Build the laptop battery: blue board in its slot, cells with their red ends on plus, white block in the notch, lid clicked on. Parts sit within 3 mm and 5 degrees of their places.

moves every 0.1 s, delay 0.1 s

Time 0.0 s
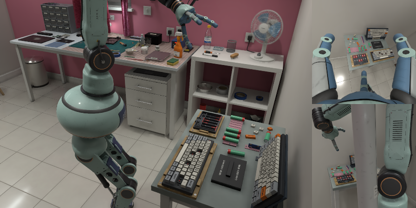C530 R545566524558550436420521444142t500418647i571541647m429541647e438502526

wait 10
B500498500
B501494500
B502489500
B503483500
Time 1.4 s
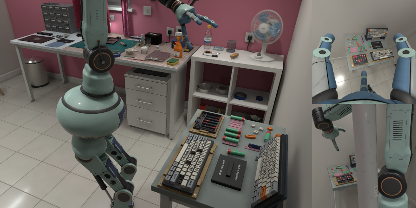C530 R545566522558550436420521444142t500418647i571541647m429541647e438502524

B504478501
B505474501
B505470501
B505468500
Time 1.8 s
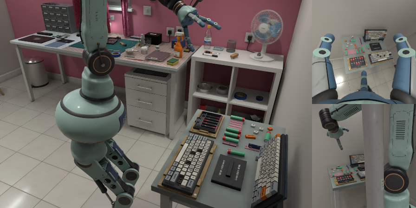C530 R547567511558550436420521444142t500418647i571541647m429541647e440502513

B506465500
B506464501
B506465501
B506465501
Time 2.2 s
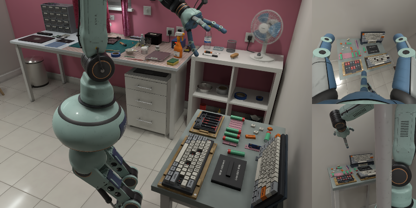C530 R550566495558550436420521444142t500418647i571541647m429541647e442502497

B506467500
B506470500
B505473500
B504477501
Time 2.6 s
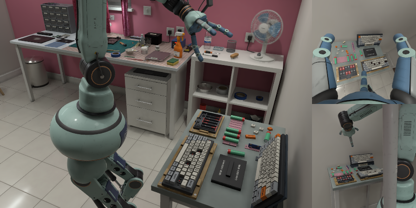C530 R552567482558550436420521444142t500418647i571541647m429541647e444502483

B503481501
B502487500
B501493500
hold
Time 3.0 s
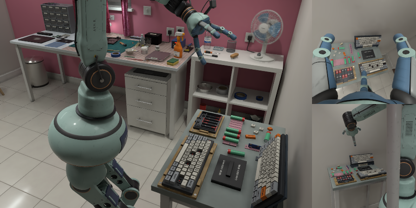C530 R553567475558550436420521444142t500418647i571541647m429541647e445502477

hold
hold
hold
hold
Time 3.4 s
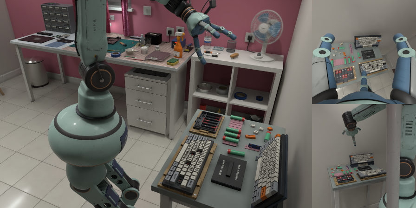C530 R553566476558550436420521444142t500418647i571541647m429541647e445502477

R506509497503503500500t500509500i492495500m508495500
R512518494507507500500t500512500i490494500m510494500
R519527491513513499500t500511500i490495500m510495500
R522534489519517497500t500508499i491495499m509495499
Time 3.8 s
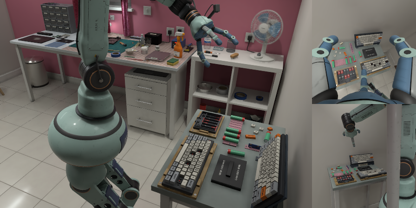C530 R557574473551557436415527456125t500429647i561535647m439535647e452503481

R523537488522520495500t500506500i491495500m509495500
R522536488524522492500t500505500i491494500m509494500
R521533489524523491500t500506500i490494500m510494500
R520532489523524491500t500507500i490494500m510494500
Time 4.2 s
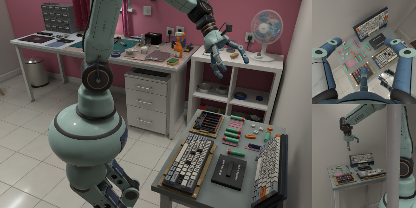C530 R567590469538574444410544498104t500437647i550529647m450529647e466506484

R519531490522525491500t500508500i490495500m510495500
R518530490521526491500t500508500i490494498m510494498
R518529490520527492500t500508500i490494494m510494494
R518529490519529493500t500508500i490494491m510494491
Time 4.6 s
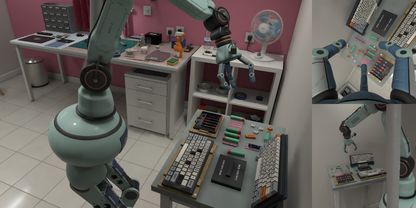C530 R574604464528586457426548547078t500446647i538522645m462522645e479511483

R517529491517529494500t500509500i489493488m511494488
R517529491516529495500t500511495i490494491m510494491
R517530491516530496500t500512492i490495495m510495495
R517531491515530497500t500512488i491495498m509495498
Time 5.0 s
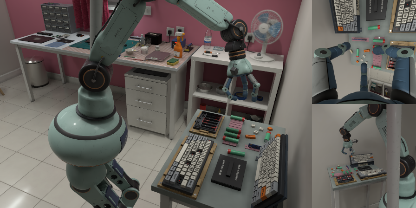C530 R582617461517594469460535585049t500460643i525514633m475514633e493519480

R518532490514530498500t500512490m510495499
R518533490514531499500t500510494i495497500m505497500
R518536490514531500500t500507497i496498500m504497500
R519539489514530501500t500505499i497498500
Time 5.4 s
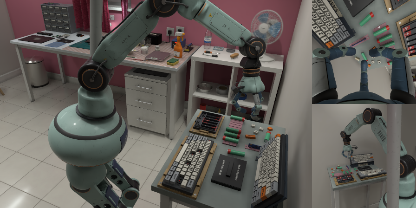C530 R590632457507599484506515599029t500473633i518510633m483510633e507532474

R519541489512528502500t500504500
R518542490511524503500t500504500m501500500
R514536492507515502500i499499499m502499499
R510527495504507500500t500504498i495498497m505498497
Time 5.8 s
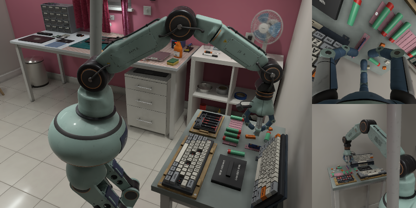C530 R597650453500600499539501592023t500478633i516509632m485509633e520549468

R505514498501503499500t500501499i499499499m501499499
R502504499500501500500t500503499i496498498m503498498
R500500500t500500501i500500501m499500501
Rt500503499i497498499m503499499
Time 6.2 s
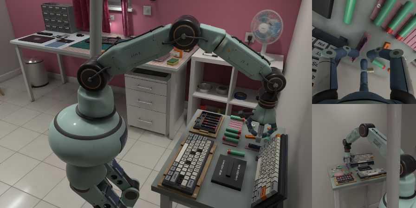C530 R598654452500600500542500591017t500480632i513507631m487507631e521553467

R499502500t500502501i503502502m497502502
R498512498
R498522497500501499500
R498522497
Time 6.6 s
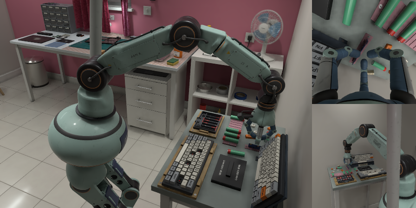C530 R598659452500600500542500591019t500482632i515509632m485509632e522555466

R499516499
R500509500
hold
hold
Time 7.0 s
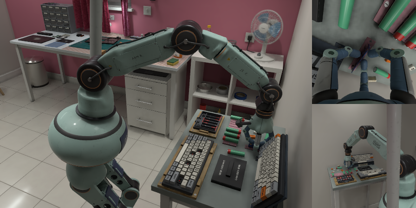C530 R597663451501600500543500590020t500482632i516509632m485509633e523557466

hold
Rt500505500i496498500m504497500
hold
Rt500505500i496497500m504497500
Rt500504500i496497500m505498500
Rt500504500i496497500m505498500
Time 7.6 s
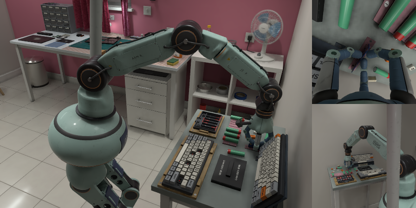C530 R597663451501600500543500590010t500487632i512507633m488506633e523557466

Rt500504500i496498500m505498500
Rt500499500i500500499m505497500
Rt500499500i500500499m505496499
Rt500503498i495498497m503497497
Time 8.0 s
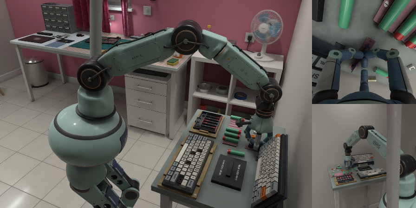C530 R597663451501600500543500590005t500489633i510506633m493506634e523556466

Rt500506496i492496495m505495493
Rt500505497i494497497m503496495
Rt500505497i495496496m504495495
R500498500
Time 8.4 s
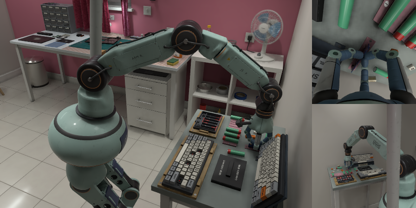C530 R597663451501600500543500591002t500490633i507506632m494506632e523557466

R500495500
R500492500
R500490499
R497489503500502500500
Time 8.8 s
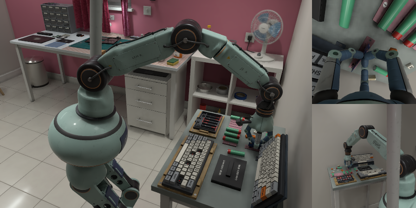C530 R597661451501600500543500591002t500490633i507504631m495506632e522555466

R491487510500507500500
R483486519500514501500
R475488529500522501500
R469491535501529501500
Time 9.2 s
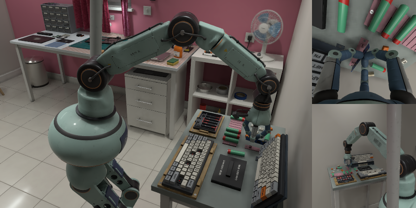C530 R592655457500600500556500583002t500490633i507504631m495506632e517545470

R467494538501534501500t500506496i495496496m505495495
R467496538501538501500i494496495m506494494
R466497538502540501500t500507495i493495495m507494494
R467498537502540501500
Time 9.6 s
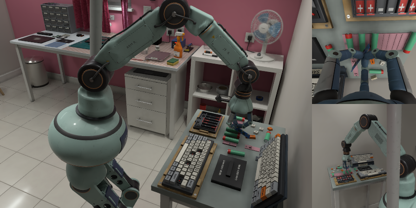C530 R578652474500600501590499543002t500490633i507504631m495506632e509533478

R466500538502540501500
R466501539502538501500
R467502539502535500500
R470503535502529500500
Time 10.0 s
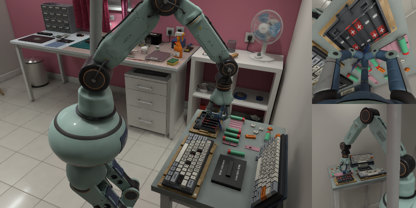C530 R563653491501600504599499486001t500490633i507504631m495505632e501525485

R474505529501521501500
R482505520501513501500
R490505512501506500500t500506496i494496496m505494495
R496503504t500505497i496497497m504495496
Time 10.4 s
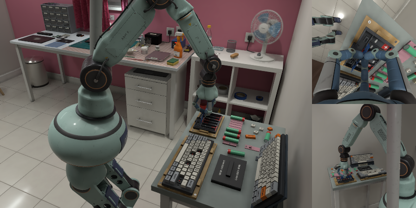C530 R553654502502600505591500459001t500490633i507504631m495505632e498523489

R499502501
hold
hold
hold
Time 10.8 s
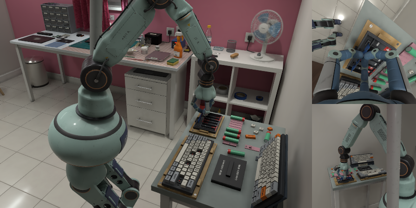C530 R552655503502600505591500459001t500490633i507504631m495505632e498523489

R502503500499501502500
R503507500
R502507501499500502500
R501505500
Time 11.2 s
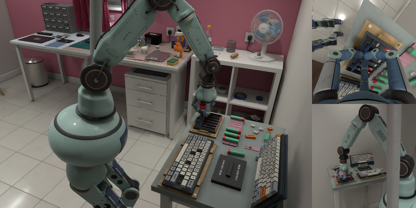C530 R553657503500600504591502458001t500490633i507504631m495505632e501526490

R500503499
R499502498
hold
R500501499
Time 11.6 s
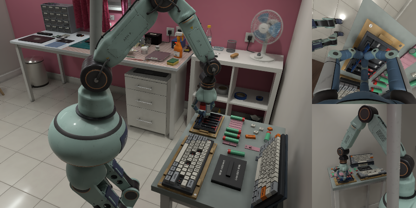C530 R553658502500600503591502458001t500490633i507504631m495505632e501526489

R500502500499500500500
R500503500497500501500
R500503501497500501500
R501504501497500501500
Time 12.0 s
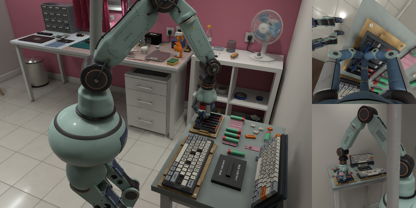C530 R553659502499600501591501458001t500490633i507504631m495505632e502527490

R500503500
R500502500
hold
hold
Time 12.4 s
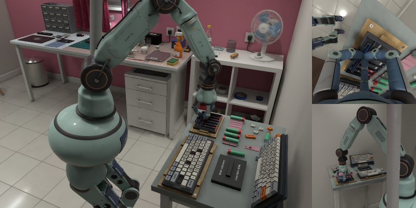C530 R553660502498600499591501458001t500489633i507504631m495505632e503528491

Rt500504497i496498497m504496497
Rt500502499i499499499m501499499
Rt500499500i501501500m499501500
Rt500496500i503502500m497502500
Rt500494500i505503500m496503500
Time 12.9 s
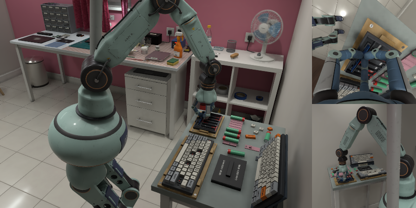C530 R553660502498600499591501458003t500489633i507505631m494506632e503528491

Rt500486500i512507501m486507500
Rt500489500i512506501
Rm490504500
hold
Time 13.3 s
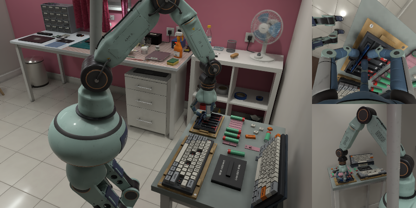C530 R553660502498600499591501458028t500476633i518511632m482512632e503528491

hold
hold
Rm499500500
hold
R500497500
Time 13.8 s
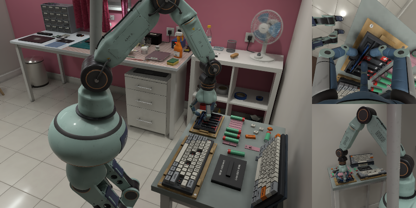C530 R553660502498600499591501458033t500475633i521512632m479512632e503528491

R500494500
R500491500
R502489501
R508491501500494500500
